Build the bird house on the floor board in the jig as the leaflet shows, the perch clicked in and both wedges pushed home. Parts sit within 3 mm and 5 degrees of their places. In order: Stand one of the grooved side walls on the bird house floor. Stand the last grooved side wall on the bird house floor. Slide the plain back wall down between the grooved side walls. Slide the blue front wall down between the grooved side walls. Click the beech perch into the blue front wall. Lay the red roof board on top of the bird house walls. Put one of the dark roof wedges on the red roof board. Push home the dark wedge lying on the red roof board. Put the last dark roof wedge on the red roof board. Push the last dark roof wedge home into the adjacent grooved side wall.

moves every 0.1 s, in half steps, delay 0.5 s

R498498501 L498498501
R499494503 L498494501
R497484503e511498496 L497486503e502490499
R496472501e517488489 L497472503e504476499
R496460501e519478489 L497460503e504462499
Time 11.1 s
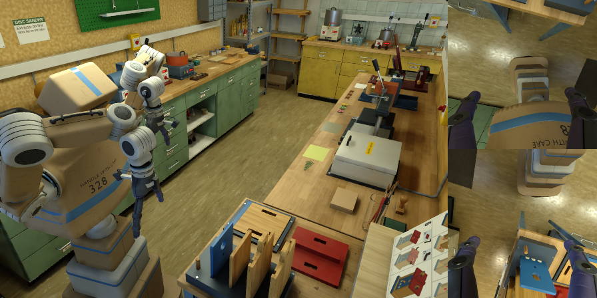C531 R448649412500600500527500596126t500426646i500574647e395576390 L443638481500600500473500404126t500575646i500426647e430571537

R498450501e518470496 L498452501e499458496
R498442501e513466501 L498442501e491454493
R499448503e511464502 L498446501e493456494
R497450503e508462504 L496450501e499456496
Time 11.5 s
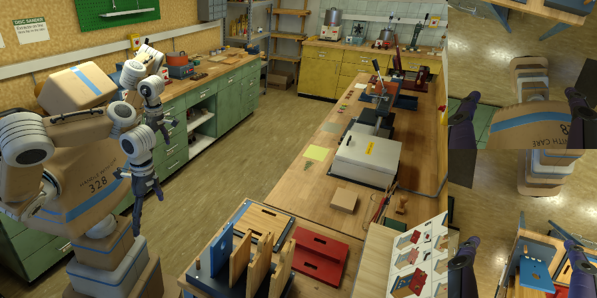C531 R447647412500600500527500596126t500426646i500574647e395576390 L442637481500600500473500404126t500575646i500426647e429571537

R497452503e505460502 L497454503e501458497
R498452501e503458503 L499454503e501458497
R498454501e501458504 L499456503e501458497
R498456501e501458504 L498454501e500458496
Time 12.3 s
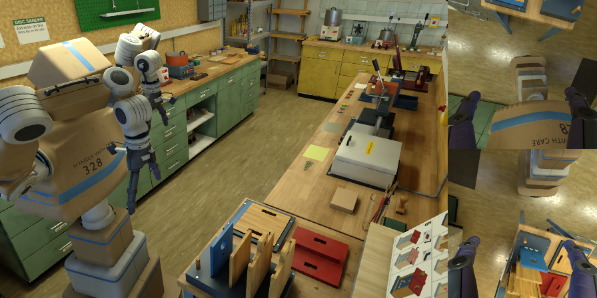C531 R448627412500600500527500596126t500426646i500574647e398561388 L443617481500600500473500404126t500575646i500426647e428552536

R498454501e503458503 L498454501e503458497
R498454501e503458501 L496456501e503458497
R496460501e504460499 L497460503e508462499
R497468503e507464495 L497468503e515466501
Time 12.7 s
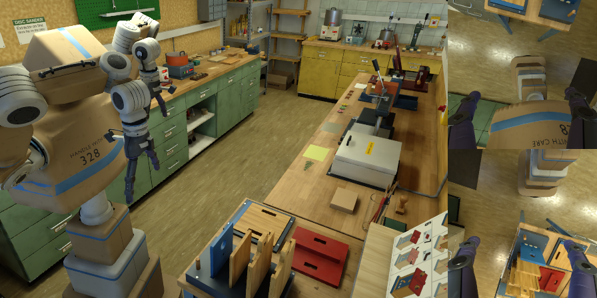C531 R447618412500600500527500596126t500426646i500574647e398552388 L442608481500600500473500404126t500575646i500426647e428543536

R499482503e507480495 L499482503e513480500
hold
hold
hold
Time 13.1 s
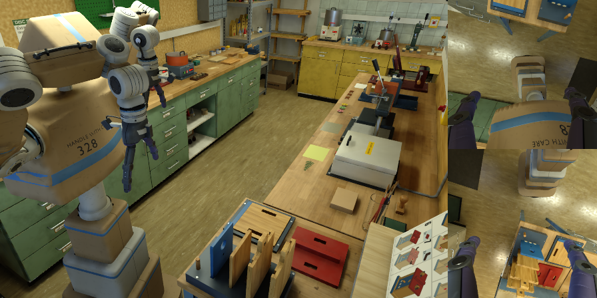C531 R448609412500600500527500596126t500426646i500574647e398543388 L443599481500600500473500404126t500575646i500426647e428535535

hold
hold
R493506486499492498500t500512500i500488500e491498486 L498498505
R489516464501482497500e476498470 L499498509e496498506
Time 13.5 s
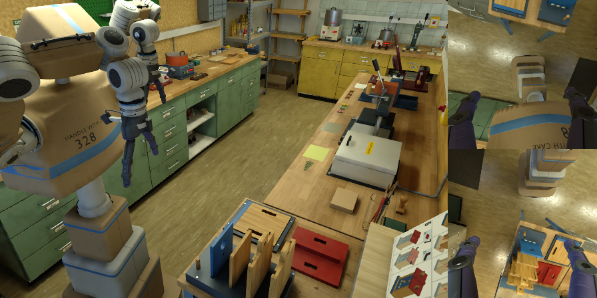C531 R448607412500600500527500596126t500426646i500574647e399538387 L443596481500600500473500404126t500575646i500426647e431530536

R485526442502470495500t500511500i500489500e463498456 L500498511e493496511
R481532426502464495500t500507499i500490499e460506444 L500498513e494494513
R478540410502456493500t500506500i500489500e460518432 L501496515e497494514
R477546402502450493500t500505500i500489500e462534420 L502498518e495496517
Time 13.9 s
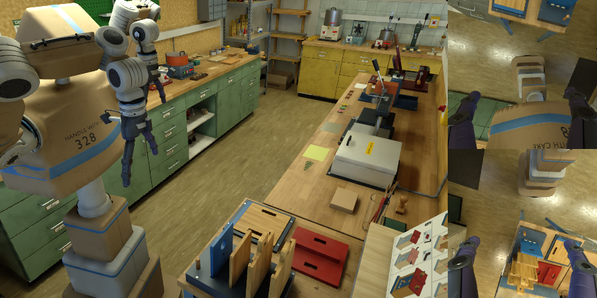C531 R448607412500600500526500596126t500426646i500573647e399538387 L443596481500600500473500404126t500575646i500426647e430530536

R476548396501448491500t500506500i500488500 L502498523e496496518
R476548396501448491500t500507500i500489500 L503498526e495496521
R477548398501448491500t500508500i500489500 L503498526
R477548398501448491500t500508500i500488500e466552442 L503498526
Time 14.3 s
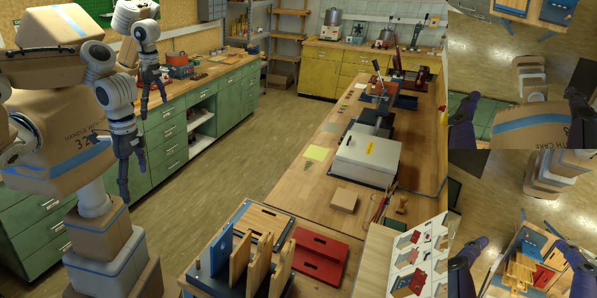C531 R445613399503600502505498600100t500441646i500558647e392538379 L443596483500600500473500404126t500575646i500426647e429529538

R477548398501448491500t500508500i500495500e472554448 L505498524
R478546399500450494500t500508500i500495500e478552459 L504498522
R479542410500454494500t500508500i500496500e488550466 L502498518
R484534423500460494500t500510500 L501498515
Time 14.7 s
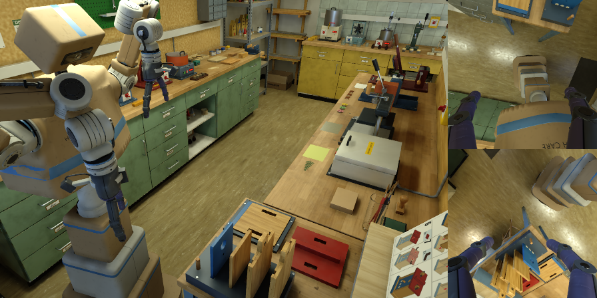C531 R441624377508600506468496595079t500448646i500544647e383545363 L444596487500600500473500404126t500575646i500426647e428528542

R486526439498468494500t500510499i500483497 L500498513
R489518459499478496500t500504500i500499500 L500498511e492498503
R494508479499488496500i500502500 L499498509
hold
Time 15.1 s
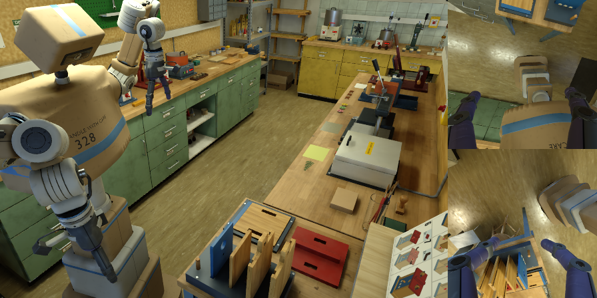C531 R436634356510599512436497577061t500458646i500536647e375556351 L445596491500600500473500404126t500575646i500426647e429528547

hold
hold
hold
hold
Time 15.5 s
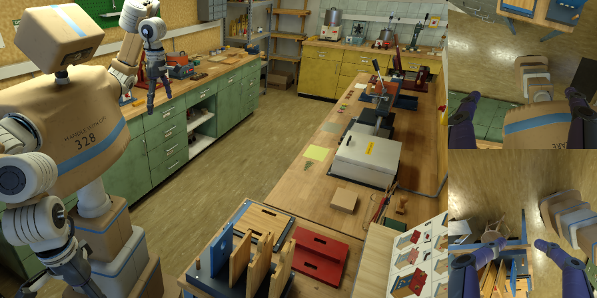C531 R434640344511598514422499562044t500467646i500528646e374562348 L446596493500600500473500404126t500575646i500426647e428528549

R497494503 L498496505
R496492506 L496496506
hold
hold
hold
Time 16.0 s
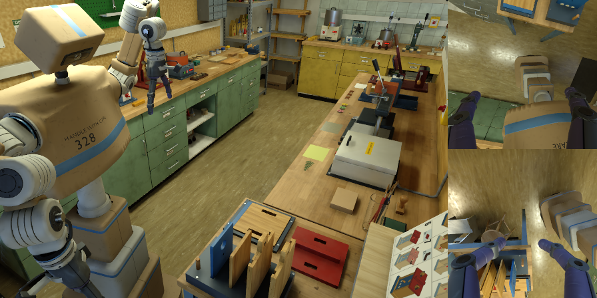C531 R434640343511598514421500562050t500466646i500533647e374563348 L446596493500600500473500404126t500575646i500426647e428528549

hold
B504503501
B510509503
R502496506 B516515504
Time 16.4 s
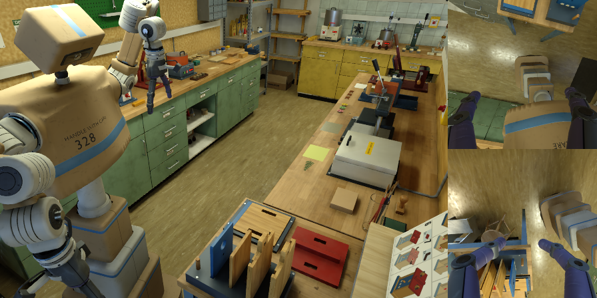C531 R434640344511598514421500562050t500466646i500533647e373562348 L446596493500600500473500404126t500575646i500426647e427528549

B522520506
B528525508
B533530510
B537534511
B541538512
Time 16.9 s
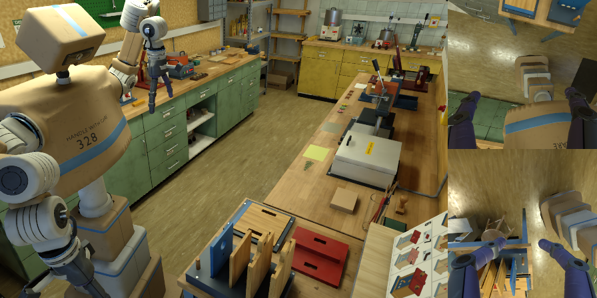C531 R437640345511598514421500561050t500466646i500533647e376562349 L448595495500600500473500404126t500575646i500426647e429528550

B545541512
B546542513
B546542513
B546543513
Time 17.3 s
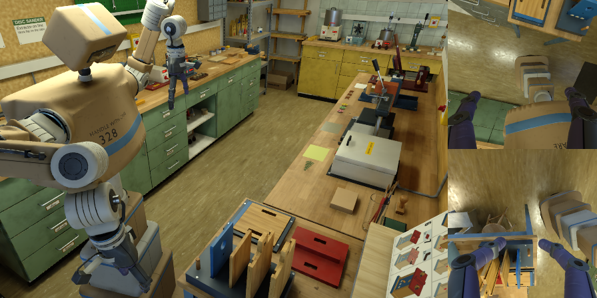C531 R456640354511598514419500559050t500466646i500533647e392562356 L463596505500600500476500403126t500575646i500426647e441528558

B544541513
B543539512
L495498504 B540536511
B536532510
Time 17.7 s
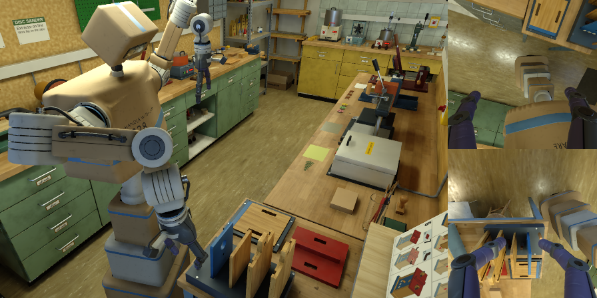C531 R482640369510598515417500556050t500466646i500533647e418562368 L485596520500600500479500402126t500575646i500426647e460528572

B531528509
R494496501500500500500 B527525508
R497496503 B520519506
B514513504
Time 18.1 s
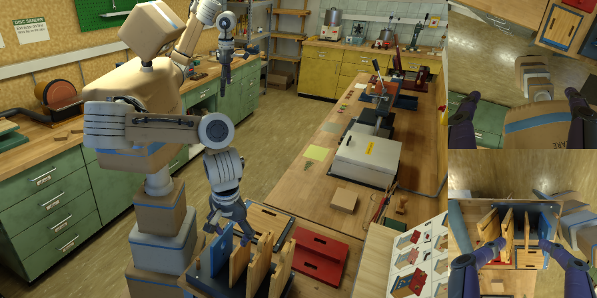C531 R508640385510598515415500553050t500466646i500533647e444562381 L505596535500600500483500402126t500575646i500426647e479528586

B507506502
hold
hold
E497501
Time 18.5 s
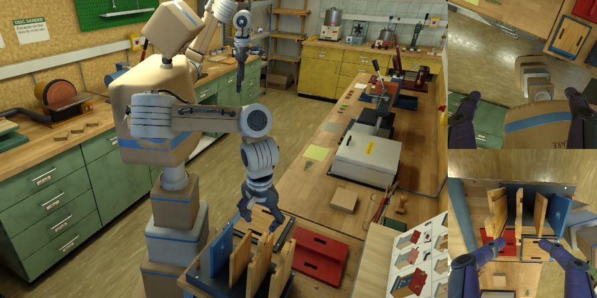C531 R526640396509598515414500551050t500466646i500533647e463562391 L518596546500600500485500401126t500575646i500426647e492528598

E479505
E448513
E415521
E393527
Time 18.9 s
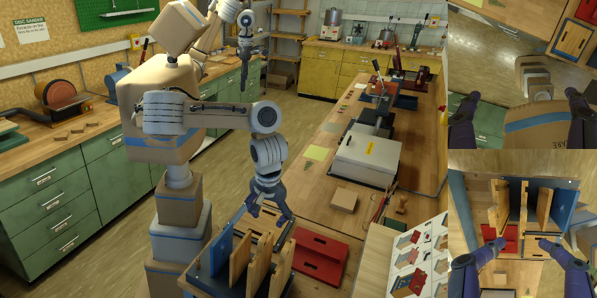C531 R529640398509598515414500551050t500466646i500533647e468562394 L521596548500600500486500401126t500575646i500426647e496527601

E391528
E409523
E442515
hold
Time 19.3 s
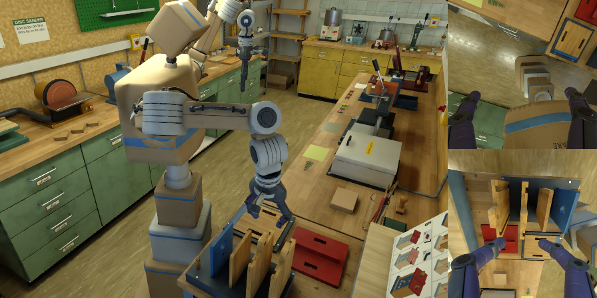C531 R529640398509598515414500551050t500466646i500533647e469562394 L521596548500600500486500401126t500575646i500426647e496528601

hold
hold
hold
hold
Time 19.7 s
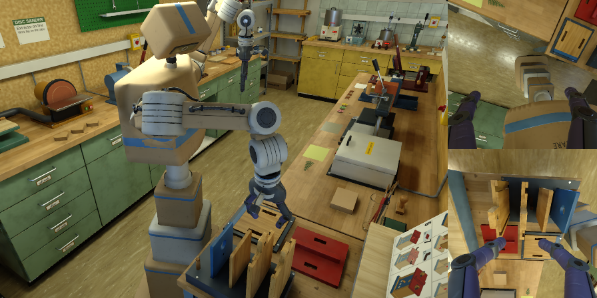C531 R529640398509598515414500551050t500466646i500533647e469562394 L521596548500600500486500401126t500575646i500426647e496528601

hold
R494514500t500505500i500495500
R493532496e505528488
R491550492t500506500i500495500e505542483
R490560490500502500500t500506500i500495500e504550481
R490562493t500506500i500495500e504548484
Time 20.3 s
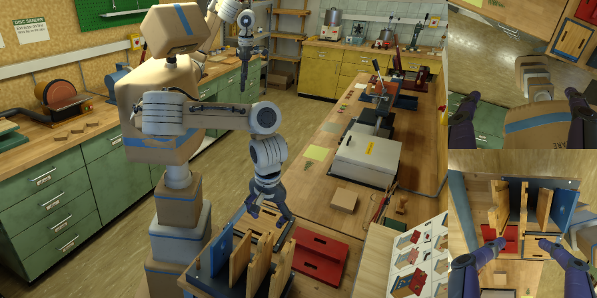C531 R529640398509598515414500551050t500466646i500533647e469562394 L521596548500600500486500401126t500575646i500426647e496528601

R494556497t500506500i500495500e505542488
R497544503t500506500i500495500e508530494
R497534503t500506500i500495500e507526496
R497518503t500506500i500495500
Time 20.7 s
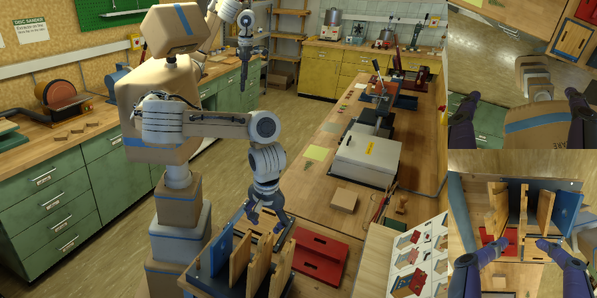C531 R528646397509598515414500551041t500471646i500529647e469567392 L521596548500600500486500401126t500575646i500426647e496528601

Rt500506500i500495500
Rt500506500i500495500
Rt500506500i500495500
Rt500506500i500495500
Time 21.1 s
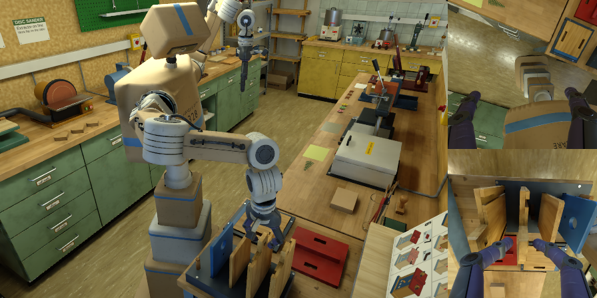C531 R527658395508598515414499551028t500479646i500523647e469575389 L521596548500600500486500401126t500575646i500426647e496528601

Rt500501499i500499499
Rt500515492i500477489
R497494503t500529482i500458473
R497480503t500537473i500449458
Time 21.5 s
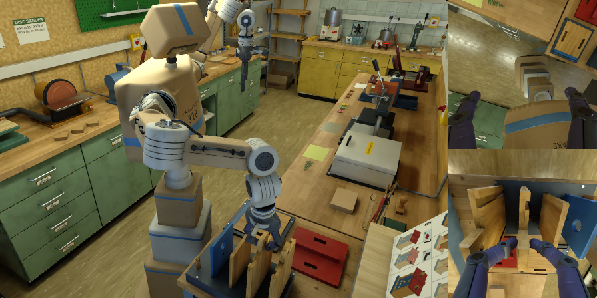C531 R527661395509598515414500551015t500486646i500517647e469578389 L521596548500600500486500401126t500575646i500426647e496528601

R499458504
R502430507500498500500
R505414515499494501500
R520428549499482501500
R537458584497468500500
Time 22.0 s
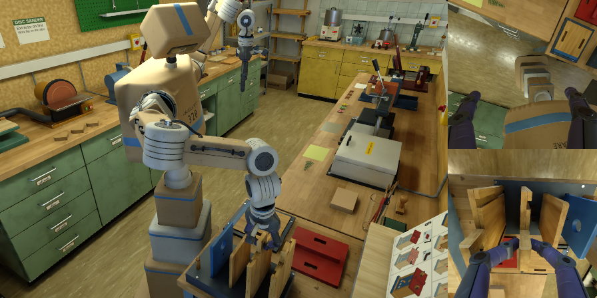C531 R527661395509598515414500551008t500490645i500514646e469578389 L521596548500600500486500401126t500575646i500426647e496528601

R546486606497458500500
R545500613497452500500e570478549
R532508612499448501500e567482551
R522510611499442501500e563486553
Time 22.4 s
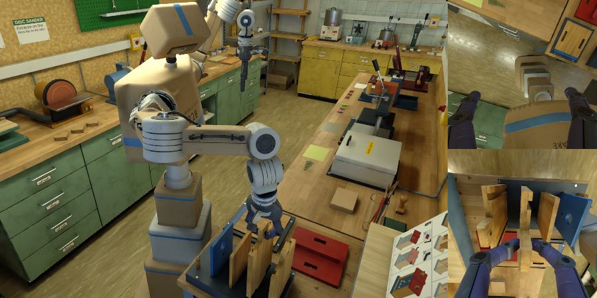C531 R528649396509598515413500550006t500491645i500514646e469573390 L521596548500600500486500401126t500575646i500426647e496528601

R515508607499440499500e559490555
R512508604499440499500
R509506602497442500500
R508508600497442500500
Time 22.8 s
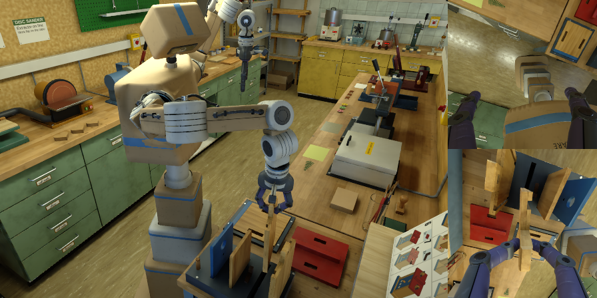C531 R537645416504599515403500524006t500491645i500514646e481567398 L521596548500600500486500401126t500575646i500426647e496528601

R508508603497440500500
R508508600499442501500
R509506602499442501500
R508510600497442500500
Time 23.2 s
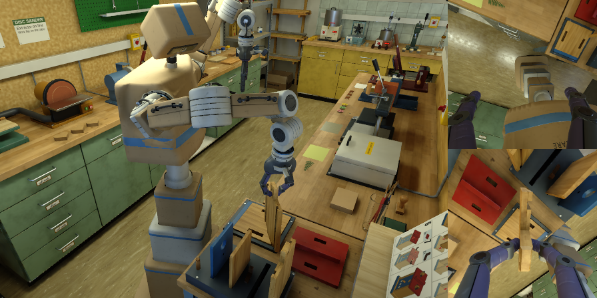C531 R541648438498599513402500482006t500491645i500514646e493564409 L521596548500600500486500401126t500575646i500426647e496528601

R507520592497446500500
R506532579499454499500
R502538548500472500500
R501532517
